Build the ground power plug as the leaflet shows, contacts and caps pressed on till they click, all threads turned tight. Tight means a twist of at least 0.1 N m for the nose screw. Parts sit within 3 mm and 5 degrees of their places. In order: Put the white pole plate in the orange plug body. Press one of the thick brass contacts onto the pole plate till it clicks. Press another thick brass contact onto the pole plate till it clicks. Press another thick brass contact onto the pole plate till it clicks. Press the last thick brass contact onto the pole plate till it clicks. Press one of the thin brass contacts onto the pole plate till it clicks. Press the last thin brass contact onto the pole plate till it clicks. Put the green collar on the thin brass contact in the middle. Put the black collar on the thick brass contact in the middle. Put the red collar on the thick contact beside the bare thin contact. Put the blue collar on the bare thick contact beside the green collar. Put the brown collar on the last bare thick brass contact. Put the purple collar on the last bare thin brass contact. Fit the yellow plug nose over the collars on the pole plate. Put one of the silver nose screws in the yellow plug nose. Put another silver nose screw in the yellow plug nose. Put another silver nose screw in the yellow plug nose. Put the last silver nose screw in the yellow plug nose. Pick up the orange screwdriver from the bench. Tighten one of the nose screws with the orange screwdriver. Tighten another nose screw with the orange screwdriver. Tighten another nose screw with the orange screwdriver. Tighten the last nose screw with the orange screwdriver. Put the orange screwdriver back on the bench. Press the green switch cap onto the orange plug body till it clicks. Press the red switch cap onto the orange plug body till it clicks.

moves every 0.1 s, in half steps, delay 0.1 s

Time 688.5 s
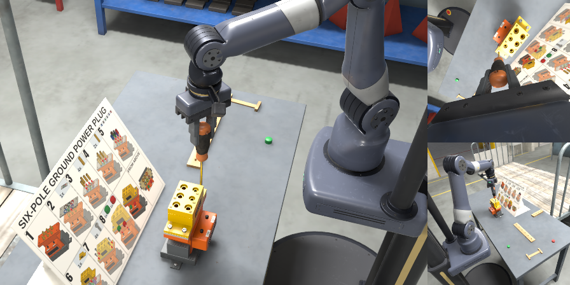C542 R503699462500600500414500449031e579615492

R507504500500620500500
R506504499500622500500
R504504501498622499500
R503504500498622499500
R498504499500620497500
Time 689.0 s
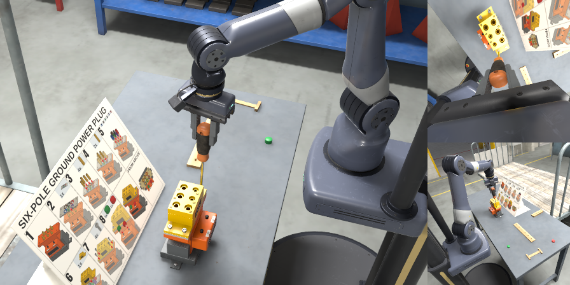C542 R504699462500600500417500555031e580615492

R501504496501622498500
R501504498500622500500
R500504500500620500500
R498504499500620500500
R500504500500622500500
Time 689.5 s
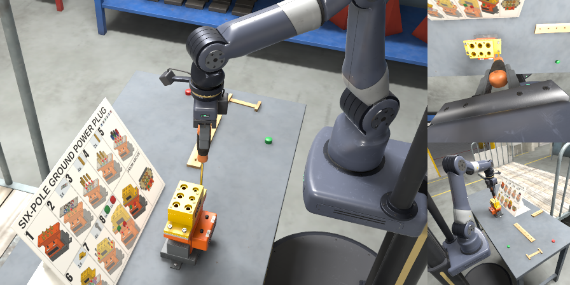C542 R504699461501600500513500599031e579615492

R499504502500622500500
R499504502500622500500
R496504502501620498500
R496504502501622498500
R499504504500622500500
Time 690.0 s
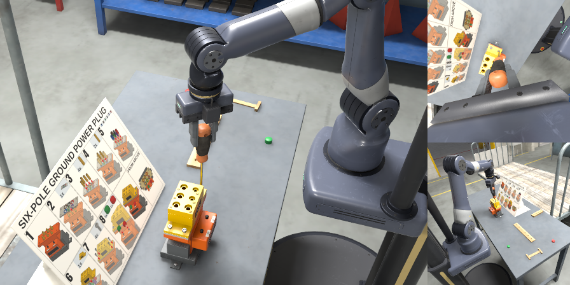C542 R503699460500600499595500531031e578615492

R500504503502622501500
R502504504502622501500
R498504506501612498500
R498504503501570498500
R498504503501528498500
